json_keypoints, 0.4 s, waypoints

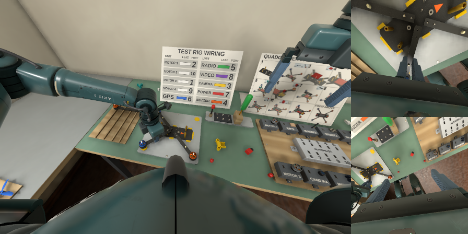R 330 -285 315, 0 -1 -100, -43 -90 1, 110. L 383 88 40, 1 0 -100, -84 -55 -1, 13. Base. Head 0 48. Camera 108 0 478, 67 0 -74, 0 -100 0
{"right": {"points": [330.0, -283.6, 435.2, 357.8, -225.8, 314.8, 302.4, -343.4, 315.7]}, "left": {"points": [382.1, 88.2, 160.5, 369.2, 79.5, 40.4, 396.7, 97.4, 40.6]}, "base": [0.0, 0.0, 0.000], "head": [0.001, 0.837]}

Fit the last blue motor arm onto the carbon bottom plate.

{"right": {"points": [329.8, -283.7, 435.3, 357.6, -225.9, 314.8, 302.2, -343.5, 315.7]}, "left": {"points": [382.0, 88.2, 150.3, 374.4, 83.0, 30.2, 391.2, 93.9, 30.3]}, "base": [-0.3, -0.1, 0.000]}
